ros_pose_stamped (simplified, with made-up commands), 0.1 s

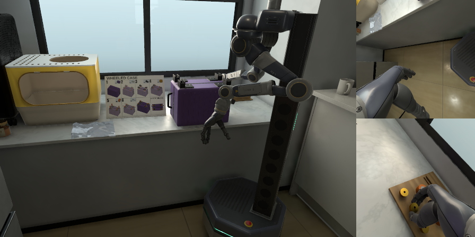R 511 -506 698, 0 0 -100, 96 -27 0, 20, tips 15 31 124, 23 66 125, 6 66 124, -10 40 63, -21 40 57. L 128 305 812, -44 26 -86, -90 -4 44, 96, tips 15 12 123, 21 -106 124, 4 -106 125, -13 -107 122, -28 -104 102. Base. Camera -232 1310 1392, 46 -79 -41, -86 -51 3
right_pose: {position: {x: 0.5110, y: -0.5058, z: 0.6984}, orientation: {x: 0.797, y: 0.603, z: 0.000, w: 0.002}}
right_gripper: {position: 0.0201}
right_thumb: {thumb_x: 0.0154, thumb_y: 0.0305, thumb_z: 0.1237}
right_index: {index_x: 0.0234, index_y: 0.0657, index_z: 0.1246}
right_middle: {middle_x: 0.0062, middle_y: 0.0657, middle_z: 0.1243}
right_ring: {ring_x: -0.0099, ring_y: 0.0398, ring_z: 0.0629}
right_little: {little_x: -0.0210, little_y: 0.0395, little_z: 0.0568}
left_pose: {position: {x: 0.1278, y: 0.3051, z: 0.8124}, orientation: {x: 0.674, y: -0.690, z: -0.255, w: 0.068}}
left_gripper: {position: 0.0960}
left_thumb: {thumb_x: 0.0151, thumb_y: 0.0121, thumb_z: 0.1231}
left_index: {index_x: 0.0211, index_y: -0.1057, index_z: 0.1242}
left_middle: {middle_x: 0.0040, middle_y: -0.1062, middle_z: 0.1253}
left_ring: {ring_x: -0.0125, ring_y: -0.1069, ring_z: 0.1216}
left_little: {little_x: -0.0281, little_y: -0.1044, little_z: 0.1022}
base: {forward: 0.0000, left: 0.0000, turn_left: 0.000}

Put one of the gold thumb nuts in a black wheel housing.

right_pose: {position: {x: 0.5108, y: -0.5058, z: 0.7017}, orientation: {x: 0.797, y: 0.603, z: 0.000, w: 0.002}}
right_gripper: {position: 0.0051}
right_thumb: {thumb_x: 0.0163, thumb_y: 0.0407, thumb_z: 0.1209}
right_index: {index_x: 0.0226, index_y: 0.0598, index_z: 0.1233}
right_middle: {middle_x: 0.0061, middle_y: 0.0605, middle_z: 0.1226}
right_ring: {ring_x: -0.0100, ring_y: 0.0399, ring_z: 0.0602}
right_little: {little_x: -0.0203, little_y: 0.0400, little_z: 0.0552}
left_pose: {position: {x: 0.1276, y: 0.3052, z: 0.8123}, orientation: {x: 0.674, y: -0.690, z: -0.255, w: 0.069}}
base: {forward: 0.0000, left: 0.0001, turn_left: 0.000}
